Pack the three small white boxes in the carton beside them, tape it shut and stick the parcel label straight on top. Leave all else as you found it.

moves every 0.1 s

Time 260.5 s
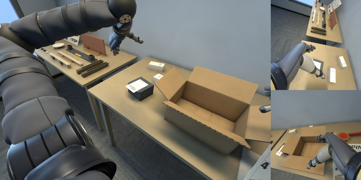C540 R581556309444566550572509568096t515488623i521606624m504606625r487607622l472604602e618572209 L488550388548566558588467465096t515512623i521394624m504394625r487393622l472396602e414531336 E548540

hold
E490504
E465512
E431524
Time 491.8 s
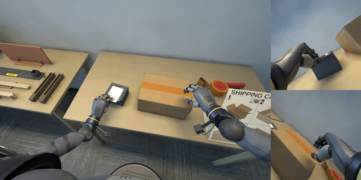C553 R558624335482578560480437575024t515527624i521566625m504567625r488567621l473569609e628588231 L460655349530550581482587453000t515458624i521449625m504448624r487449622l472450609e389616250 E512553

L499483499e493493498
L499477499e492493496
L500475499t505467481i498523488m500509495e493494496
L501474500e493493496
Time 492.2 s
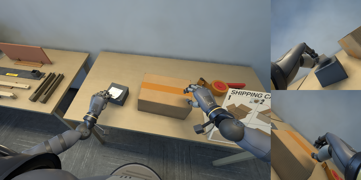C553 R558624335482578560480437575024t515527624i521566625m504567625r488567621l473569609e628588231 L460645349530550581483587453000t515457623i521448626m504447625r488455619l473451609e386613249 E512553

L500473500
L500471500
L500468500
L502467500500503500500
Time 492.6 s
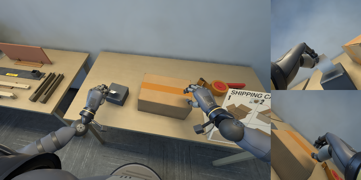C553 R558624335482578560480437575024t515527624i521566625m504567625r488567621l473569609e628588231 L460632349530550581482586453000t514456623i520448626m504447625r488455619l473451609e383611247 E512553

L504467500500506500500
L506468500501511500500t506469483m501510495
L509469501501516500500
L513471502500519500500
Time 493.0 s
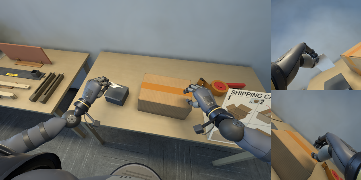C553 R558624335482578560480437575024t515527624i521566625m504567625r488567621l473569609e628588231 L464619349545550574474587458000t515456623i520448626m505446625r488455619l473451609e376602252 E512553

L519475501500520499500
L527483500500520499500
L533490500500519500500
L539495500500519500500
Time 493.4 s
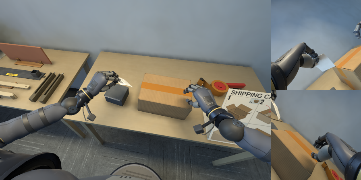C553 R558624335482578560480437575024t515527624i521566625m504567625r488567621l473569609e628588231 L477612348564550559463587467000t515456623i520448626m505446625r488455619l473451609e373595264 E512553

L542498501500520500500
L544500501500520500500
L544500500500520500500
L545500499500521500500
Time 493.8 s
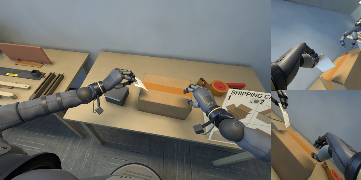C553 R558624335482578560480437575024t515527624i521566625m504567625r488567621l473569609e628588231 L496612348578550538455587479000t515456623i520448626m505446625r488455619l473451609e380592284 E512553

L545500500500521500500
L545500500499520500500i498524487
L545501500499520500500
L544502500500520500500
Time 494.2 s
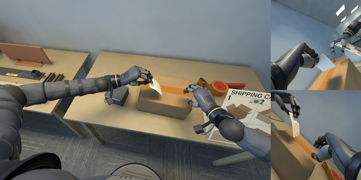C553 R558624335482578560480437575024t515527624i521566625m504567625r488567621l473569609e628588231 L515613347586550513451587493000t515457623i522449626m505446625r488455619l473451609e393587305 E512553

L544502500500520501500
L544502500500520501500
L543503501500519500500e556488531
L536507501500516500500
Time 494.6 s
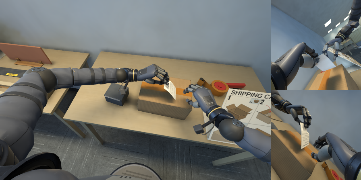C553 R558624335482578560480437575024t515527624i521566625m504567625r488567621l473569609e628588231 L534614346586550488451587507000t515457623i522449626m505446625r488455619l473451609e415582321 E512553

L526511501500512500500
L513516500500506500500t505469483i497523488m500511494
L503519500
L494519501
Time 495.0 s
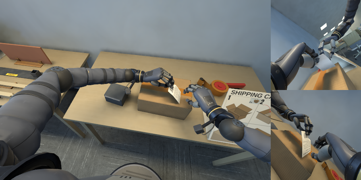C553 R558624335482578560480437575024t515527624i521566625m504567625r488567621l473569609e628588231 L538621347585550481452587511000t515457623i521448626m505446625r488455619l473451609e428584323 E512553

L488517503
L485516503500500501500
L484515504
L484516504
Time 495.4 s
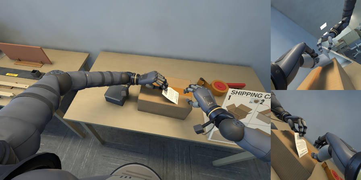C553 R558624335482578560480437575024t515527624i521566625m504567625r488567621l473569609e628588231 L532628348584550481451586511000t515457623i521448626m505446625r488455619l473451609e427587322 E512553

L485516503
L491510502
hold
hold
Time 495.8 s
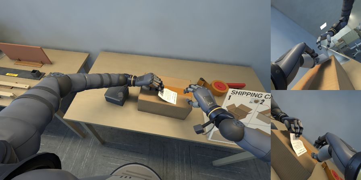C553 R558624335482578560480437575024t515527624i521566625m504567625r488567621l473569609e628588231 L529632349584550481451586511000t515457623i521448626m505446625r488455619l473451609e426589321 E512553

L500500499
R499500502 Lt506470484i497524487
R495504510 L498503500
R492507519501501500500 L497506501
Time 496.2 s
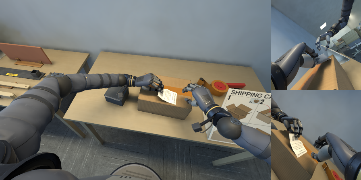C553 R557625338482578560480437575024t515527624i521566625m504567625r488567621l473569609e627590233 L528632349584551481451586511000t515457623i522449626m505446625r488455619l473451609e426589321 E512553

R490509524 L496507502
R489510523 L496507501500499499500
R483512518e487515521 L497507501
R478515511 L498507500
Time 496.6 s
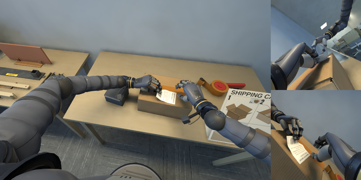C553 R551630346483577561480437575024t515527624i521566625m504567625r488567621l473569609e622597241 L527635349585550482451587511000t515457623i522449626m505446625r488455619l473451609e427591320 E512553

R479516506 L499506500
R484516503 L499506500
R491514502 L500504501500500501500m500512493r500502499
R497512501 Lt504477489i497519491m500509495r501502499
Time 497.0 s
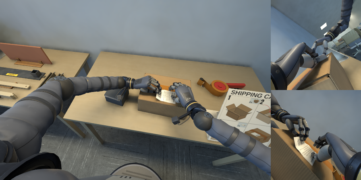C553 R545636348483577561480437575022t515529624i521566625m504567625r488567621l473569609e616604245 L527637349585550481452587511000t516457623i522448626m505447625r488453620l473451609e428592320 E512553

R500508500 L501501501t501492497i499507498m500503499r500501500
L502500501t500501500i500499500m500499501r500499500l500499500
Rt500494502 L502499501t500502500i500498500m500497501r500498500l500497500
R500503501t500493502 L503498500t499499500i500501499m500499500r500501499l500499500
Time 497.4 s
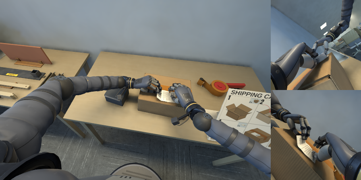C553 R545637348483577561480437575019t515532623i521566625m504567625r488567621l473569609e615605244 L527636349584550481451587511000t516459623i522446626m505445626r488451621l473449609e427592320 E512553

Rt500492502 L502497500t499501500i500500499m500499500r500500499l500499500
Rt500490502 L501497501t499503500i500497499m500496500r500497500l500497500
Rt500489502 L501498501t499515500i501485499m500487500r499481501l500483500
L501497501t499509501i499493500m499497500r500490501l500491500
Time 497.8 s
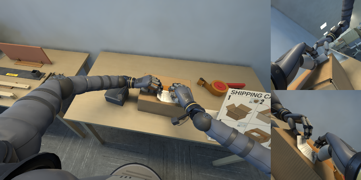C553 R545637348483577561480436575020t515532623i521566625m504567625r488567621l473569609e615605244 L528635349584550481451586511014t516466624i523438625m505437625r487441621l472439609e427591320 E512553

Rt501488503 L501497500t499516500i499490500m499493500r500488501l499489500
Rt501487503 L501498500t499512500i499497500m499497500l500493500
Rt501486503 L502498501t499518499i499491500m500490500r500489500l500487500
Rt501486502 L502498501t499515499m500492500r500491500
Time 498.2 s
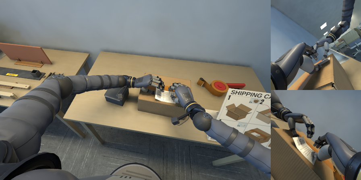C553 R545637348483577561480436575021t515531624i521566625m504567625r488567621l473569609e615605245 L528634349585550481451587511037t516482623i521430625m504430625r487430621l472427609e427591320 E512553

Rt501485502
hold
Rt500484502 Lt498505501
Rt500483502 Lt498504501
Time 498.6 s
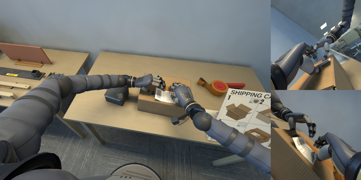C553 R545637348483577561480436574021t515530624i521566625m504567625r488567621l473569609e615605245 L528633349585550481451587511043t516485623i521427625m504427625r487426621l472424609e427590321 E512553

Lt498503501
Rt500482501 Lt498502501
L499502501t498502501
Rt500481501 L493501503t498501501
L487499504
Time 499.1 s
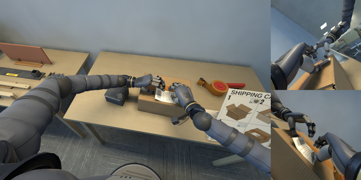C553 R545637348483577561480436574022t515529623i521566625m504567625r488567621l473569609e615605244 L527633349584550481451587511041t515483625i521427625m504427625r487426621l472424609e426590320 E512553

L481498506t498501500
Rt499482502 L479498506
Rt498482502 L482498504t500497500
Rt499482502 L486498504t501496500
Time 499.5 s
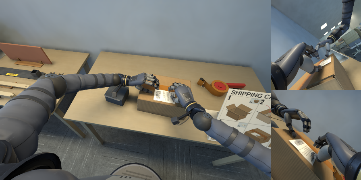C553 R545636348483577561480436574024t516528624i521566625m504567625r488567621l473569609e616605244 L520633351585550482451587511042t514484625i521427625m504427625r487426621l472424609e421589320 E512553

L492499503
hold
hold
Rt498481502
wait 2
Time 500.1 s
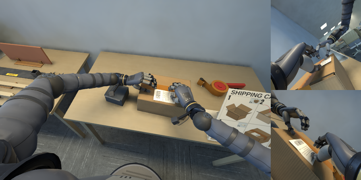C553 R545636348482577561481436574024t516527624i521566625m504567625r488567621l473569609e616605245 L517632352585550481451587511039t514480625i521427625m504427625r487426621l472424609e420589320 E512553

Rt498481502 L500501501
Rt498482502
L501501501
hold
Rt498482502
hold
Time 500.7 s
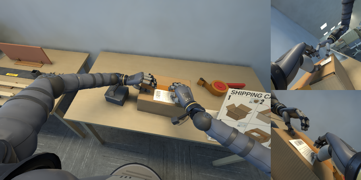C553 R545636348482577561481436574024t516528624i521566625m504567625r488567621l473569609e616605245 L517633352585550481451587511039t514480625i521427625m504427625r487426621l472424609e420589320 E512553

R499505501 L497500503500503503500
R495502502t497482502 L491500506499509508500
R491499503 L487499508499513512500
R489497503499500500500 L486499508499514513500
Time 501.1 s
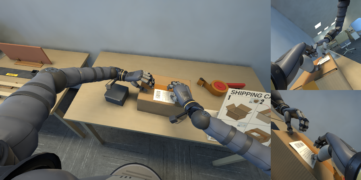C553 R542635349483577561480437575030t510521626i521566625m504567625r488567621l473569609e615605246 L513633353574560470443580518039t514480625i521427625m504426625r487426621l472424609e423584322 E512553

R487497504t503488501 L487500508499513512500
R483496505t505492500 L488502506499511510500
R477498506t506497500e487507516 L492506504500508507500
R471500507t505502499e482510519 L496511501
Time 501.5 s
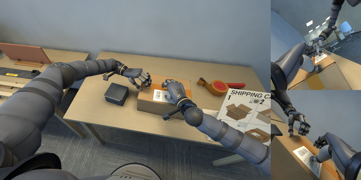C553 R534633351483578561480437575038t515514626i521566625m504567625r488567621l473569609e611607252 L508634355561568460436573526039t514480625i521427625m504426625r487426621l472424609e431581325 E512553

R471502507t503505499e480512517 L499512500
R477505505t500510499e482511511 L500511499
R487509503500501500500t499510499e487509505 L502509498
R495513501t499508499 Lt500509501
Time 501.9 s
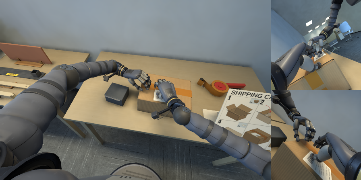C553 R526636353483578561481437575025t515526624i521566625m504567625r488567621l473569609e604611257 L508637356561568460436572526030t515472623i521427625m504426625r487426621l472424609e435583325 E512553

R505512499 L503506498t500511501
R515509497t500499500 Lt499513502
R523506497t498495501 Lt499514502
R526504496t497492502 Lt499516502
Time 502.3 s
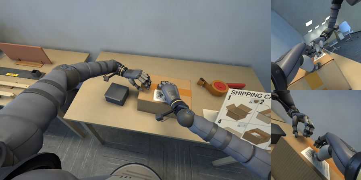C553 R532638352483577561481437575017t518535622i521566625m504567625r488567621l473569609e606611254 L508637356561568460436572526031t516472623i521427625m504426625r487426621l472424609e435583325 E512553

R527504494t496490503 Lt499517502
R527504494t496488503 Lt499519502
R528504495t495486503 Lt499520502
R528504495t495485503e516487486 Lt499521502
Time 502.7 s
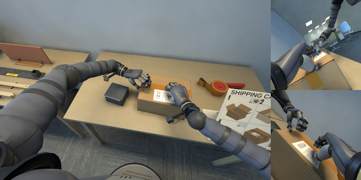C553 R542638349483577561481436575017t517534623i521566625m504567625r488567621l473569609e613608247 L508636356561568460436572526032t516474623i521427625m504426625r487426621l472424609e435583325 E512553

R522505496t494483503 Lt498522502
R512505498t494482502 Lt498523501
Rt494482502 Lt498523501
Rt494481502 Lt498524501
Rt494480502 Lt498525501
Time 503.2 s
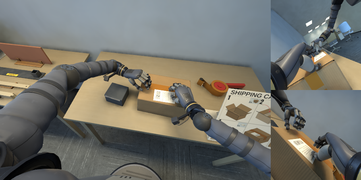C553 R546637348483577561481436575019t516532623i521566625m504567625r488567621l473569609e616605245 L508636356561568460436573526033t516475624i521427625m504426625r487426621l472424609e435583326 E512553

R506498500t494479502 L499502499t498526501
R511484499t494478502 L495490500t498527500
R519473497t496479501i500502500m500502500r500502500l500502500 L488479503499500500500t499526500r500499500e481481504
R526468496t500492500 L479472504499500499500t499519499
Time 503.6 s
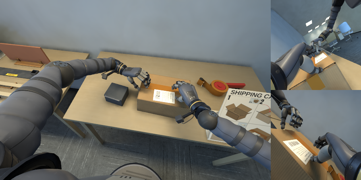C553 R549631347483578561481437575040t510512625i521567625m504567625r488567621l473570609e620599243 L506631355561568459436572526055t514497625i521427625m504426625r487426621l472424609e429578326 E512553

R534467493t504506499i500505500m500505500r500505500l500505500 L473469504499500498500t501490499i500502499m500500499r500498500l500498500
R541469491t504511499 L466472504499501498500t502467497i500509498m500504498
R546470491t503506499i500506500m500506500r500506500l500506500 L462475506499501498500t501496500i500497500m500497500r500498500l500498500
R547471492t501502500 L460477507t501500500
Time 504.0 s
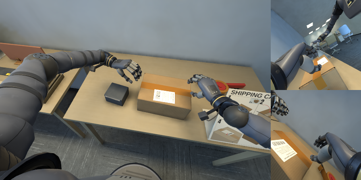C553 R567618344483578561481437575039t514519624i521572625m504573626r488573622l473575609e630583235 L492619358562566458438574525036t515480624i521431624m504428624r487424621l472422609e419571325 E512553

R546472492t501499500i500504500m500504500r500504500l500504500 L460479507500500501500t500503501l500499500
R546472491 L458481506501499502500i500497500
R536477493 L467485505501499502500
R517488496 L484493502
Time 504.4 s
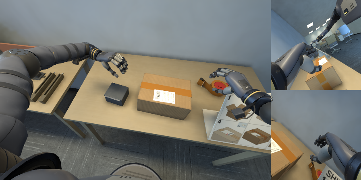C553 R585606341483578561481437575043t515518625i521576625m504576626r488577622l473579609e635568224 L476611360562568460436573525045t515484625i521424625m504424625r487423621l472421609e409566323 E512553

hold
hold
hold
hold
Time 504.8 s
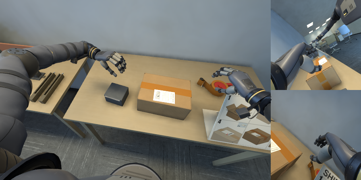C553 R586606340483578561481437575043t515518624i521576625m504576626r488577622l473579609e634567223 L475611360561568460436573525045t515483625i521424625m504424625r487423621l472421609e408566322 E512553

hold
L499499498
R500501500
hold
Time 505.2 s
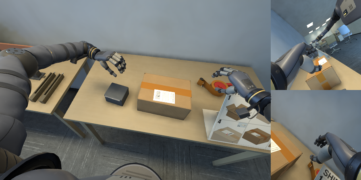C553 R586606340483578561481437575043t515518624i521576625m504576626r488577622l473579609e635567223 L474611360561568460436573525045t515483625i521424625m504424625r487423621l472421609e408565322 E512553

hold
hold
hold
hold
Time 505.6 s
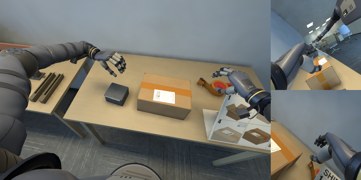C553 R586606340483578561481437575043t515518624i521576625m504576626r488577622l473579609e635567223 L475611360561568460436573525045t515483625i521424625m504424625r487423621l472421609e408565322 E512553

hold
hold
hold
hold
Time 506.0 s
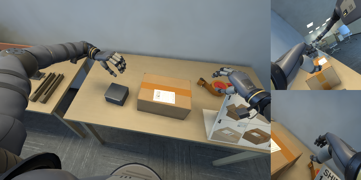C553 R586606340483578561481437575043t515518624i521576625m504576626r488577622l473579609e635567223 L475611360561568460436573525045t515483625i521424625m504424625r487423621l472421609e408565322 E512553

done
